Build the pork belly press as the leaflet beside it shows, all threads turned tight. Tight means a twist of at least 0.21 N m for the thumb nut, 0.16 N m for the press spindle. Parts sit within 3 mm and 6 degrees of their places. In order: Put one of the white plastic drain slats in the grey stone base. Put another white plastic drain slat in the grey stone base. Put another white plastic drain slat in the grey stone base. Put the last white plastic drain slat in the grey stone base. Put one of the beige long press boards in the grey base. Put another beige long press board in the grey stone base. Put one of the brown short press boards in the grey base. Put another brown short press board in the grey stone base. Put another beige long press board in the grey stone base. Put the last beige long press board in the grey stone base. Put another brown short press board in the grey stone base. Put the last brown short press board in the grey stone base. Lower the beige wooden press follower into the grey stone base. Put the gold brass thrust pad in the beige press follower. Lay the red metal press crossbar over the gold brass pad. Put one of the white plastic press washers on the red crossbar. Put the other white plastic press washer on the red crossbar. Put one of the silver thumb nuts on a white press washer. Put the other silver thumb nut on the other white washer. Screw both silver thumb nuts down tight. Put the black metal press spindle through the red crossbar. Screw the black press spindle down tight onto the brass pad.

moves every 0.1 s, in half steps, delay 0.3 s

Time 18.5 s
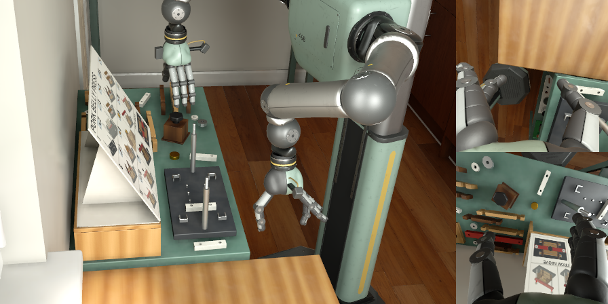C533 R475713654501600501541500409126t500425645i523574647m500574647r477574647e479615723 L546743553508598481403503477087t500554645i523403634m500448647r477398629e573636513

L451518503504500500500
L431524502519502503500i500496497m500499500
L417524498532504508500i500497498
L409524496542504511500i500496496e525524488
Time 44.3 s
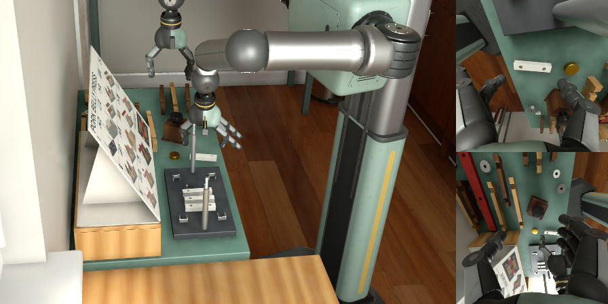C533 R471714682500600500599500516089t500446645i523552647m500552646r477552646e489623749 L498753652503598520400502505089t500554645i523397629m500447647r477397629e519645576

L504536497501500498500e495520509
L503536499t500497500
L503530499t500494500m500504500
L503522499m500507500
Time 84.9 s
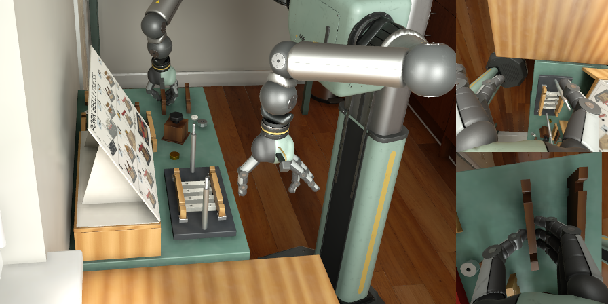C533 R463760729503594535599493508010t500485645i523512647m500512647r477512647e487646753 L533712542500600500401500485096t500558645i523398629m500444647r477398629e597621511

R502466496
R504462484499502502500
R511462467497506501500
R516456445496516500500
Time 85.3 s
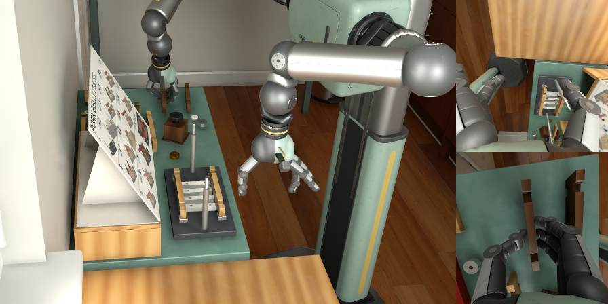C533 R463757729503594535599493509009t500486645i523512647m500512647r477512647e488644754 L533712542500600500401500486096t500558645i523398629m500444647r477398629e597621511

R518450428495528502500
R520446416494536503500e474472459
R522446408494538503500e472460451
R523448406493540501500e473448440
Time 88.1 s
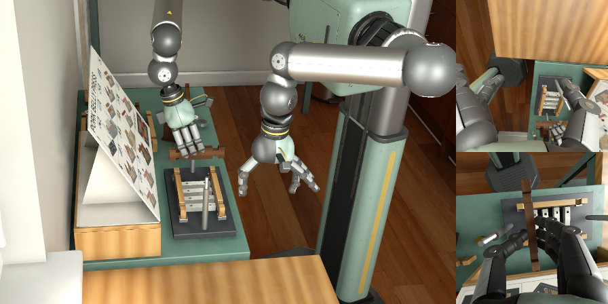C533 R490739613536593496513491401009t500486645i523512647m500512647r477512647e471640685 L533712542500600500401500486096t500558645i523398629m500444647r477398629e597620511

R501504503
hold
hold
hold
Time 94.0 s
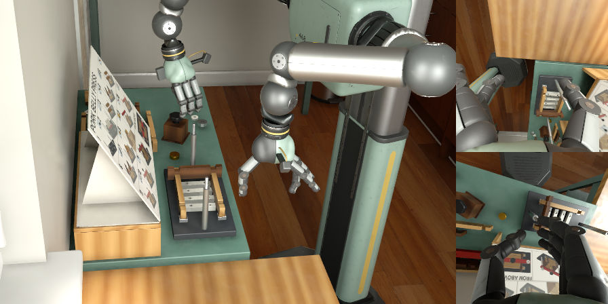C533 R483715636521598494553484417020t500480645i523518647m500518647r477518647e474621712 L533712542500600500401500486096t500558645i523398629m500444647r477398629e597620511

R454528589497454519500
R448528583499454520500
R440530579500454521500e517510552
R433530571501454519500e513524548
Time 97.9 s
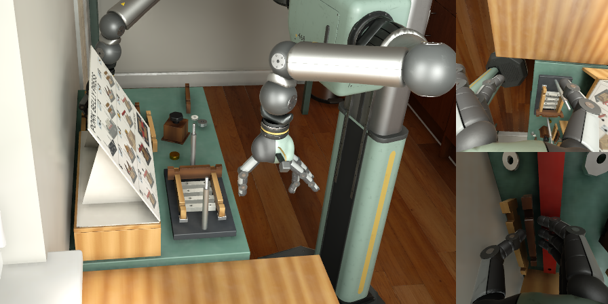C533 R414759685481598497597519513020t500480645i523518647m500518647r477518647e475649732 L533712542500600500401500486096t500558645i523398629m500444647r477398629e597621511

R497506501t500505500i500495500m500495500r500495500
R497500501t500505500i500495500m500495500r500495500
Rt500505500i500495500m500495500r500494500
R500498500t500501500i500494500m500495500r500494500
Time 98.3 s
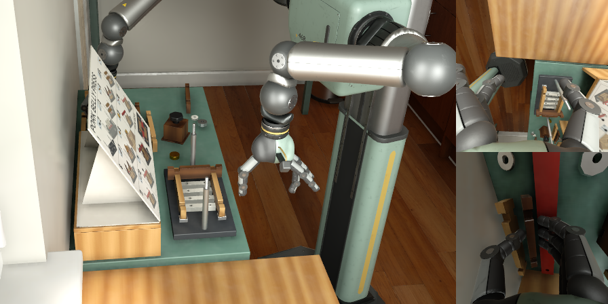C533 R415760685481598497597519513018t500481645i523517647m500517647r477517647e475650731 L533712542500600500401500485096t500558645i523398629m500444647r477398629e597621511

Ri500494500m500499500r500499500
Rt500507498i500498499m500498499r500497499
Rt500514495i500497498m500496498r500495498
Rt500518492i500495497m500493497r500492497
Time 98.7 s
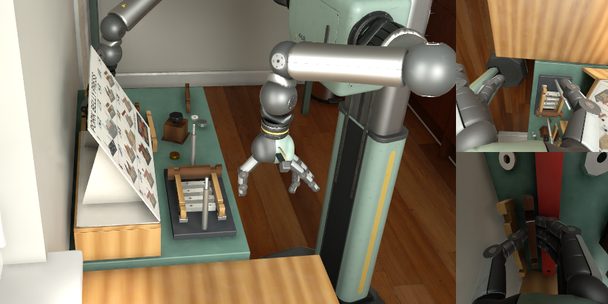C533 R414760685481598497597519513011t500483646i523512647m500512647r477512648e474650731 L533712542500600500401500486096t500558645i523398629m500444647r477398629e597621511

Ri500493496r500492496
Rt500516493i500491496m500491497r500491496
R502496501
R502480501i500491497
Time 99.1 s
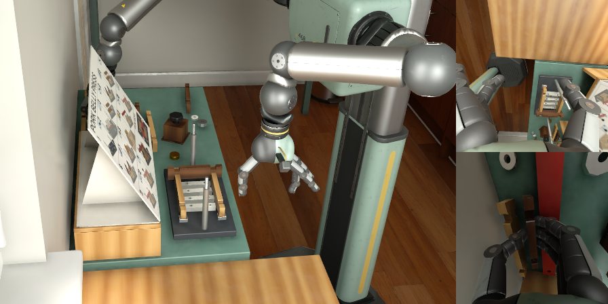C533 R414761685481598497597519513009t500486645i523512647m500512647r477512647e474650731 L533712542500600500401500485096t500558645i523398629m500444647r477398629e597621511

R503460499
R503436499
R504418502e507458513
R502402501e508452511
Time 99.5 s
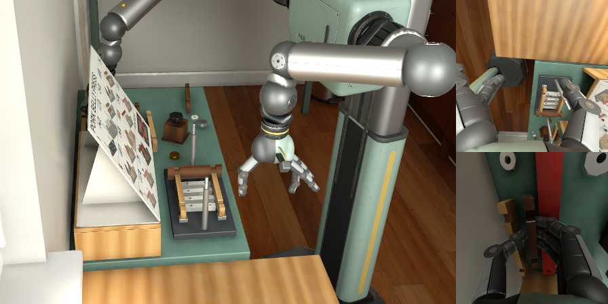C533 R414758685481598497597519513009t500486645i523512647m500512647r477512647e475648732 L533712542500600500401500486096t500558645i523398629m500444647r477398629e597621511

R504394502e509452509
R504390500503492499500e509450505
R508390498505484498500
R521394495508474498500
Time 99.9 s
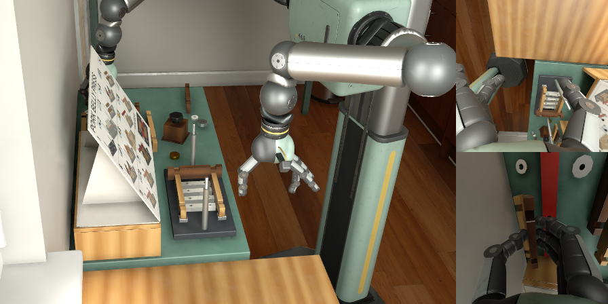C533 R414740685481598497597520513009t500486645i523512647m500512647r477512647e477638736 L533712542500600500401500485096t500558645i523398629m500444647r477398629e597621511

R536400492509466496500
R558414490510464494500e517440498
R577430484510464494500e521440502
R593448479509464496500e523444503
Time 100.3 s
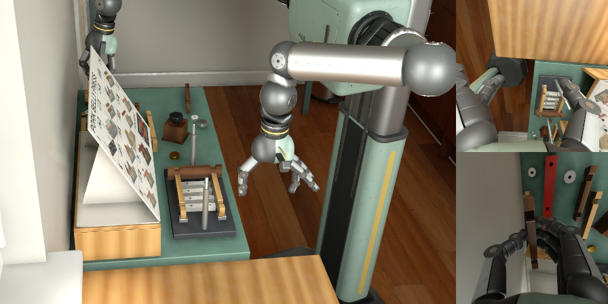C533 R417716684482598498594518528009t500486645i523512647m500512647r477512647e480628738 L533712542500600500401500485096t500558645i523398629m500444647r477398629e597620511

R601468477509464496500e519458503
R599478467509464496500e514462491
R598486457508464493500e508460477
R593492445508464493500e500462462
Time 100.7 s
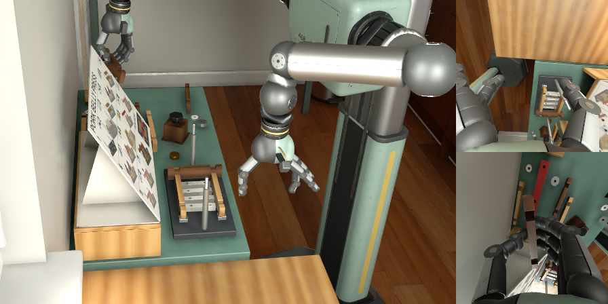C533 R434702680485599501583512554009t500486645i523512647m500512647r477512647e486616740 L533712542500600500401500486096t500558645i523398629m500444647r477398629e597620511

R589494436508464493500
R582498428508464493500
R574504422506464492500
R566510415506464492500
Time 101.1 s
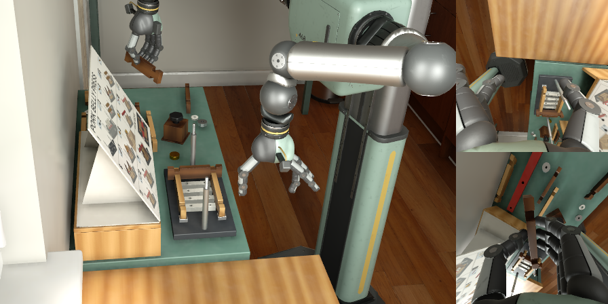C533 R455700670488599504566505575009t500486645i523512647m500512647r477512647e486608733 L533712542500600500401500485096t500558645i523398629m500444647r477398629e597620511

R559512411506464494500e487482402
R552514408504464493500
R547518405504464493500
R540520404505464491500
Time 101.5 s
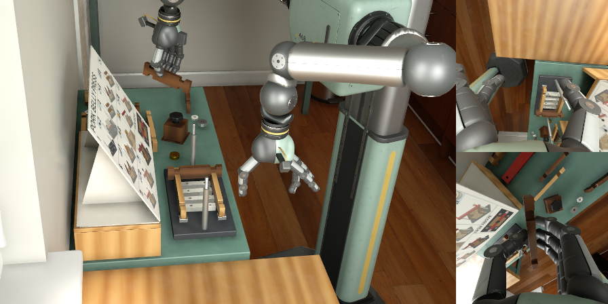C533 R470701652492599507543497590009t500486645i523512647m500512647r477512647e483604714 L533712542500600500401500485096t500558645i523398629m500444647r477398629e597620511

R534522403505464491500
R530524402504464493500e511510390
R529524404504466493500
R529522404501468494500
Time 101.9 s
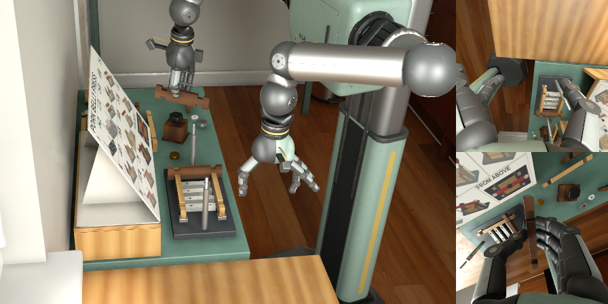C533 R480705631496599510516491598009t500486645i523512647m500512647r477512647e482605690 L533712542500600500401500485096t500558645i523398629m500444647r477398629e597620511

R529524404501474494500
R529526404500484496500
R528532406
R525544411
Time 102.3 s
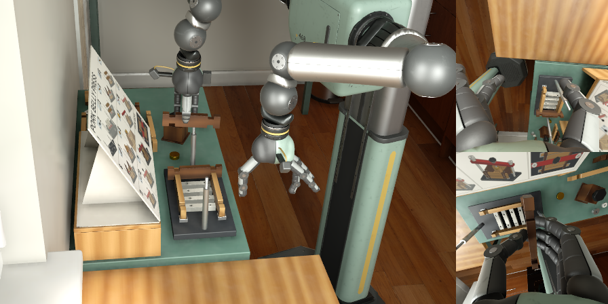C533 R486711609498599512490488599009t500486645i523512647m500512647r477512647e487609666 L534712542500600500401500485096t500558645i523398629m500444647r477398629e597620511

R524556422
R520574438
R513588455
R507586474e512576461
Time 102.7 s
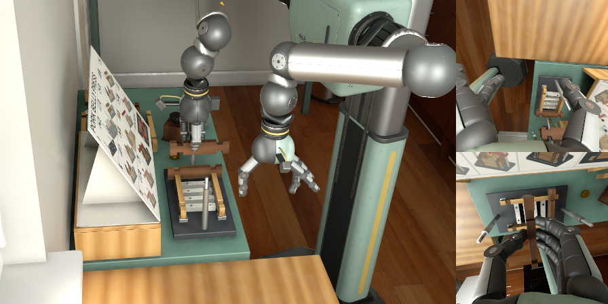C533 R492720588499599513485488598009t500486645i523512647m500512647r477512647e495619646 L534712542500600500401500485096t500558645i523398629m500444647r477398629e597620511

R502574492e501574478
R502554501e500554487
R505536503e502532492
R505516503e503516495
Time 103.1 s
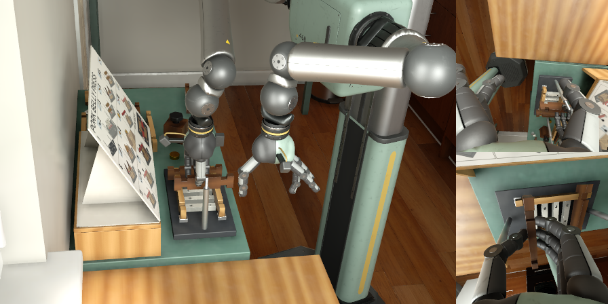C533 R494738578499599512486488598009t500486645i523512647m500512647r477512647e498634637 L534712542500600500401500485096t500558645i523398629m500444647r477398629e597620511

hold
R505498503
hold
hold
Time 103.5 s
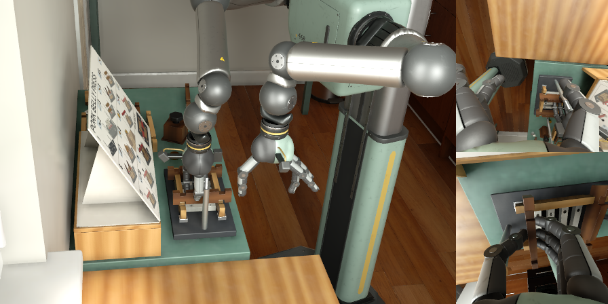C533 R494745578499599512486488598009t500486645i523512647m500512647r477512647e498638637 L533712542500600500401500486096t500558645i523398629m500444647r477398629e597620511

hold
R504500505
R503502504
hold
R503500504
R503504504
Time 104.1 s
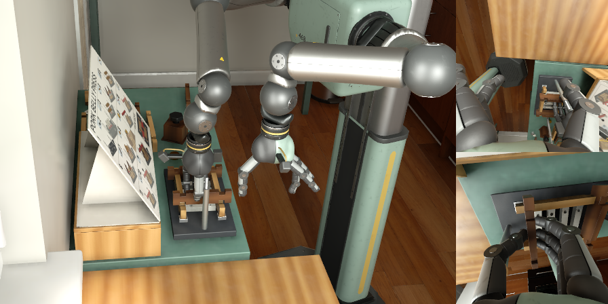C533 R494746578500599511486489598009t500486645i523512647m500512647r477512647e497639637 L533712542500600500401500486096t500558645i523398629m500444647r477398629e597620511

R503506504
R504508505502498501500
R504510505e500520496
R503510504e500524496
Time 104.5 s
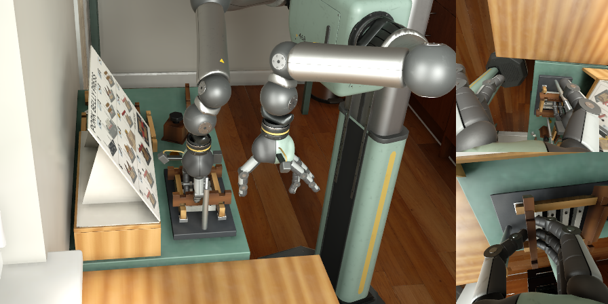C533 R494747578499599511486489598009t500486645i523512647m500512647r477512647e498639637 L534712542500600500401500485096t500558645i523398629m500444647r477398629e597620511

R503496504502500501500e508494493
hold
hold
hold
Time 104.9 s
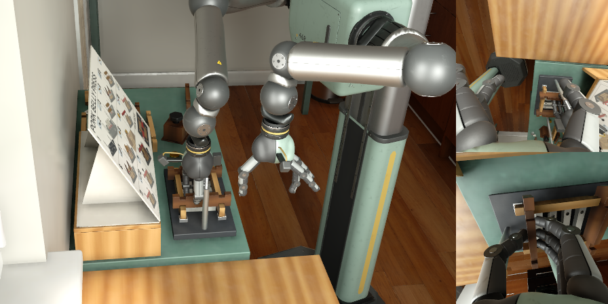C533 R494749579500599511486489598009t500486645i523512647m500512647r477512647e497641638 L533712542500600500401500486096t500558645i523398629m500444647r477398629e597620511

hold
hold
R504496502502498501500
R504492505
R504490505
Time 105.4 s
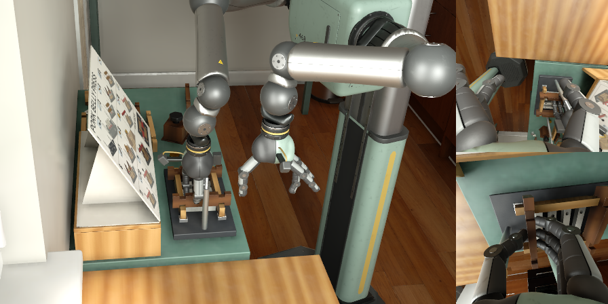C533 R494748579500599511486489598009t500486645i523512647m500512647r477512647e497640637 L533712542500600500401500485096t500558645i523398629m500444647r477398629e597620511

R504488502
R504490502
R503492504501500503500
R502496505
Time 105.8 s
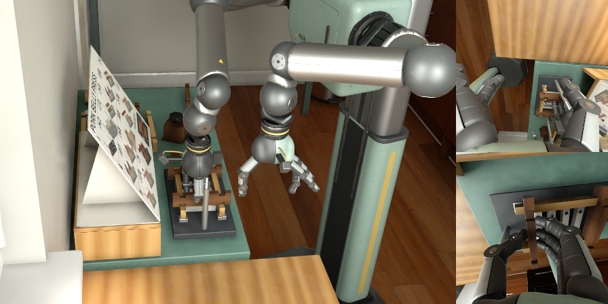C533 R494747579500599511485489598009t500486645i523512647m500512647r477512647e497639637 L533712542500600500401500485096t500558645i523398629m500444647r477398629e597620511

R502500505
R503504504
R503508504
R503508504e498516499
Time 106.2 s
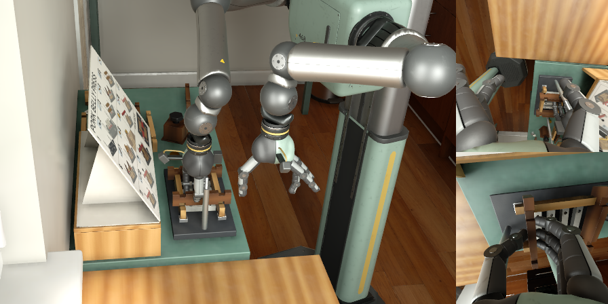C533 R494746579499599512486488598009t500486645i523512647m500512647r477512647e498639637 L534712542500600500401500485096t500558645i523398629m500444647r477398629e597620511

R503508504e499522497
R503510504e503522495
R504508502e506514492
R504510502
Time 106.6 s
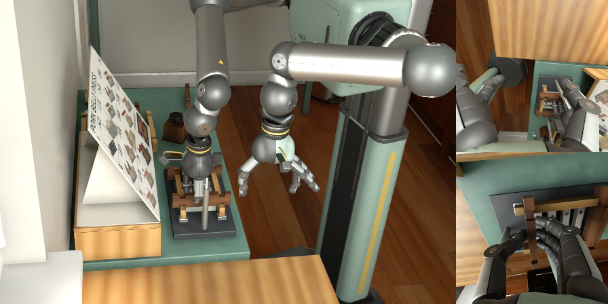C533 R494748579499599511486489598009t500486645i523512647m500512647r477512647e497642638 L533712542500600500401500486096t500558645i523398629m500444647r477398629e597620511

R502508501
R504506502
R504502502
hold
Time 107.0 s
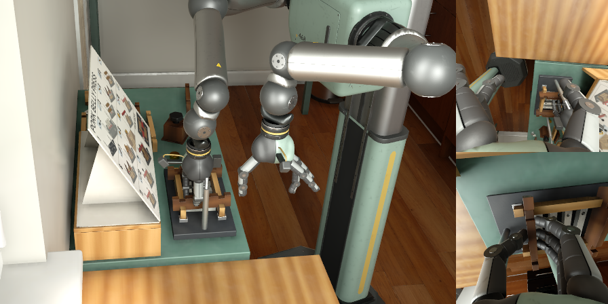C533 R494750579499599511486489598009t500486645i523512647m500512647r477512647e496644637 L533712542500600500401500486096t500558645i523398629m500444647r477398629e597620511

hold
hold
R501498503500500500500
hold
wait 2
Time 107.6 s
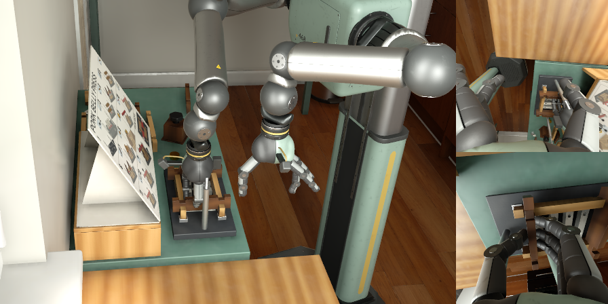C533 R494751579499599510486490598009t500486645i523512647m500512647r477512647e496644638 L534712542500600500401500486096t500558645i523398629m500444647r477398629e597621511

R501498503500500500500
hold
hold
hold
Rt500510496i500494498m500493498r500493498
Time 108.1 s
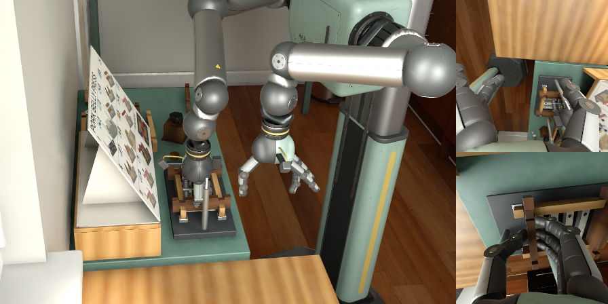C533 R494751579500599510485490598009t500486645i523512647m500512647r477512647e496644638 L534712542500600500401500485096t500558645i523398629m500444647r477398629e597620511

Rt500503499i500498499m500498499r500498499
Rt500499500i500501500m500501500r500501500
hold
Ri500501500m500501500r500501500
Rt500499500i500501500m500501500r500501500
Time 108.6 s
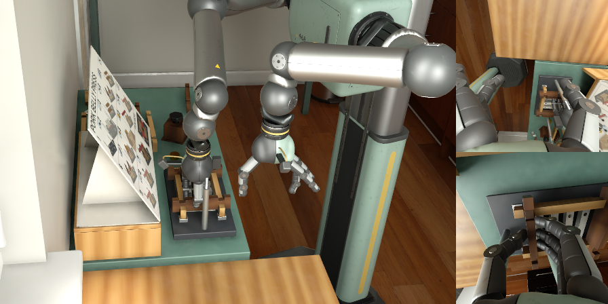C533 R493751579499599510485490598011t500484645i523513647m500513647r477513647e496644638 L534712542500600500401500485096t500558645i523398629m500444647r477398629e597620511

Rt500497500i500503500m500504500r500503500
Rt500493499i500507499m500506499r500506499
Rt500493499
Rt500493499i500504500
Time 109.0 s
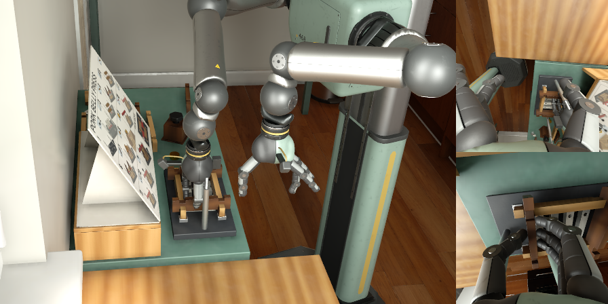C533 R493751579500599510486490598014t500483645i523514647m500515647r477515647e496644638 L533712542500600500401500486096t500558645i523398629m500444647r477398629e597620511

Rm500502500
hold
hold
Rt500501500
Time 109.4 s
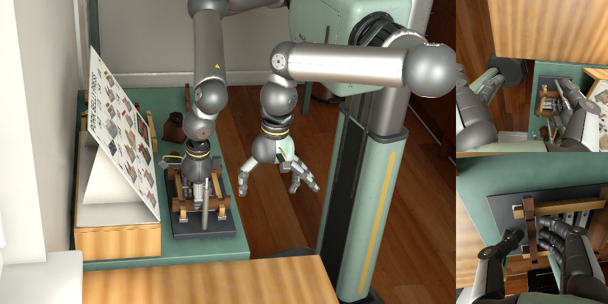C533 R493751579500599510486490598026t500476644i523520647m500520646r477520646e496644638 L533712542500600500401500486096t500558645i523398629m500444647r477398629e597620511

Rt500503500
hold
R503494504
R504478502504500502500
R504458502t500501501i500498500m500499501r500499501
R504432500t500499500i500499499m500501500r500501500
R504412505t500504499i500497499m500498499r500498499
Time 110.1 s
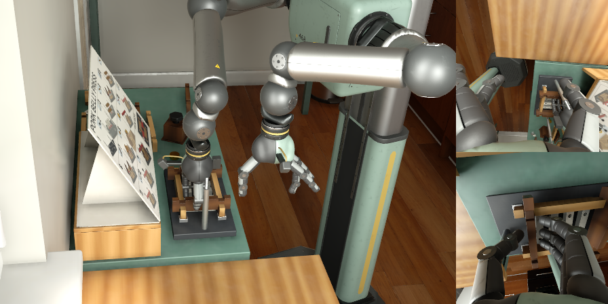C533 R493750579500599511486489598025t500477644i523520647m500520646r477520646e496643638 L533712542500600500401500485096t500558645i523398629m500444647r477398629e597620511

R500398513t500509497i500494498m500495498r500494498
R495396527499504502500t500515495i500492498m500492498r500492498e496420529
R487410550496518507500e484416551
R479426573495536513500t500496502i500503501m500503501r500502501e474424570
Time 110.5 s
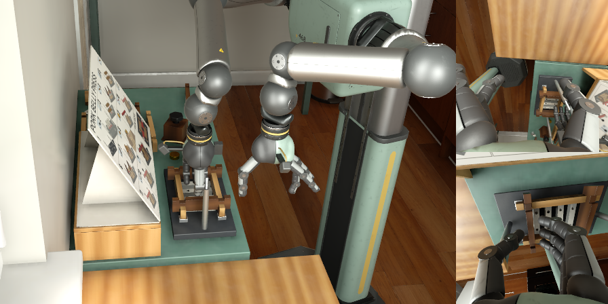C533 R494734579499599512486488598023t500479644i523518646m500519646r477519646e496631641 L534712542500600500401500485096t500558645i523398629m500444647r477398629e597620511

R474452591491550518500i500506502m500504502e463444587
R470478602488558518500e462456591
R469494608486560517500t500495502e461474593
R469502608485562519500e463488594
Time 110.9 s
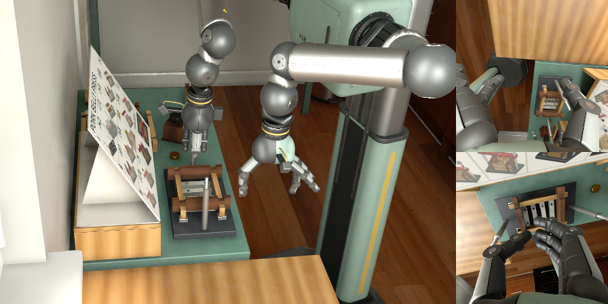C533 R490716591493599509505491599010t500487642i523514645m500515645r477515645e489615657 L534712542500600500401500485096t500558645i523398629m500444647r477398629e597621511

R469504608483562518500
R469504608482560517500
R469504608478560515500
R469504608476560515500
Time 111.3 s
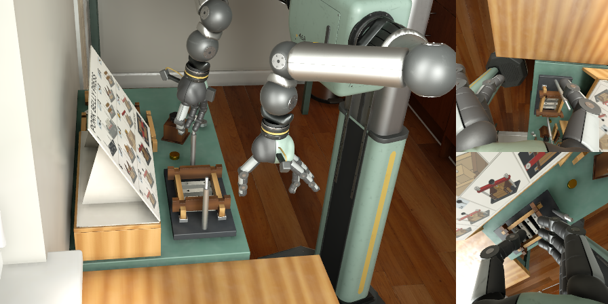C533 R483715614481598503549506587019t500481645i523518646m500518647r477517646e481610679 L533712542500600500401500486096t500558645i523398629m500444647r477398629e597621511

R468504610476560515500e491506606
R467506607475558514500e499510608
R464506605473554513500e505520618
R458508604476546510500
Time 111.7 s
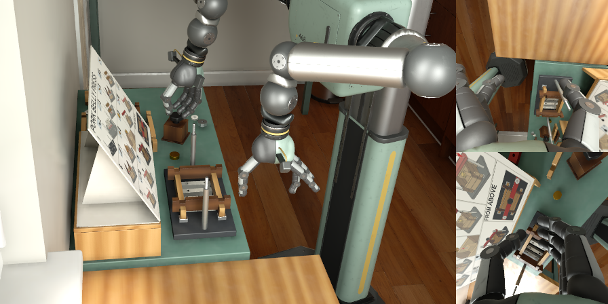C533 R475716637470595498580526554019t500481645i523518646m500518647r477517646e477612703 L533712542500600500401500486096t500558645i523398629m500444647r477398629e597621511

R450508598487526507500
R441510593496510503500
R430512585
R420514573
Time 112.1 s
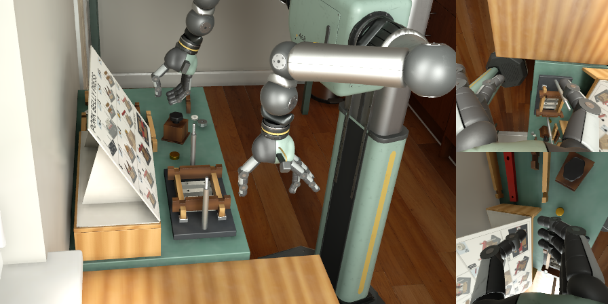C533 R466718659461592493590540516019t500481645i523518646m500518647r477517646e480619730 L534712542500600500401500485096t500558645i523398629m500444647r477398629e597621511

R412518555
R403520537e506542526
R397522515e488534496
R397522497
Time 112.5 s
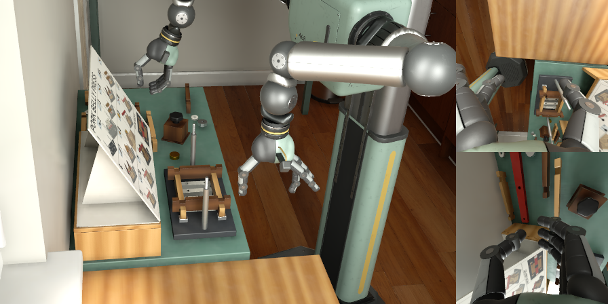C533 R450721677460592494591540513019t500481645i523518646m500518647r477517646e487629750 L533712542500600500401500485096t500558645i523398629m500444647r477398629e597621511

R400528483
R408538473
R427560475
R447580481e466534441
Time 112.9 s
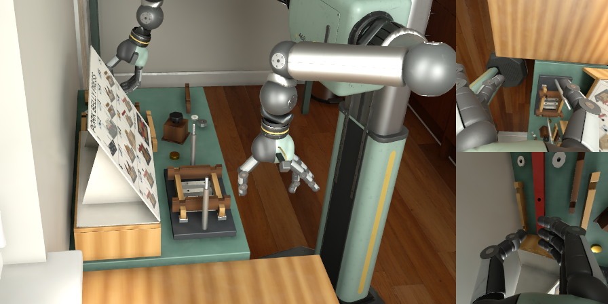C533 R427727679461592494591540514019t500481645i523518646m500518647r477517646e483634745 L533712542500600500401500485096t500558645i523398629m500444647r477398629e597621511

R470584488e475544457
R489576492e487550477
R499556497e490544485
R503532499
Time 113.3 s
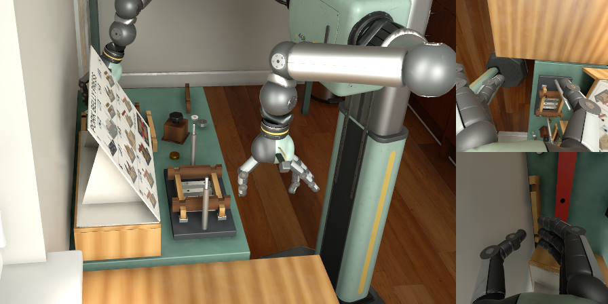C533 R411742675460592494591540514019t500481645i523518646m500518647r477517646e476641734 L533712542500600500401500486096t500558645i523398629m500444647r477398629e597621511

R504514497
hold
hold
hold
